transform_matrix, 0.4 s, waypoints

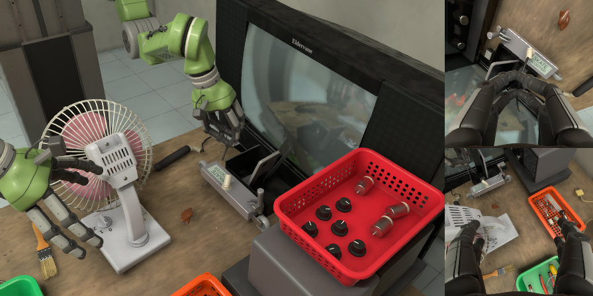R 608 -146 991, 19 58 -79, 91 -40 -8, 126, tips 18 -74 147, 18 74 147, -18 74 147, -18 -74 147. L 527 212 926, 25 25 -94, -78 -52 -35, 0, tips 18 0 145, 18 -8 149, -18 -7 148, -18 3 146. Camera 1072 -230 1477, -61 47 -64, 60 80 2
right matrix: 0.365 0.911 0.190 0.608 0.710 -0.405 0.577 -0.146 0.603 -0.076 -0.794 0.991; gripper: 0.126; thumb: 0.018 -0.074 0.147; index: 0.018 0.074 0.147; middle: -0.018 0.074 0.147; ring: -0.018 -0.074 0.147
left matrix: 0.575 -0.780 0.247 0.527 -0.815 -0.521 0.254 0.212 -0.070 -0.347 -0.935 0.926; gripper: 0.000; thumb: 0.018 0.000 0.145; index: 0.018 -0.008 0.149; middle: -0.018 -0.007 0.148; ring: -0.018 0.003 0.146

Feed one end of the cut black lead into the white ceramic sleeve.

right matrix: 0.365 0.911 0.191 0.608 0.710 -0.405 0.576 -0.146 0.602 -0.074 -0.795 0.991
left matrix: 0.637 -0.743 0.206 0.509 -0.765 -0.577 0.284 0.241 -0.092 -0.339 -0.936 0.883; thumb: 0.018 -0.025 0.128; index: 0.018 0.036 0.115; middle: -0.018 0.036 0.116; ring: -0.018 -0.035 0.117
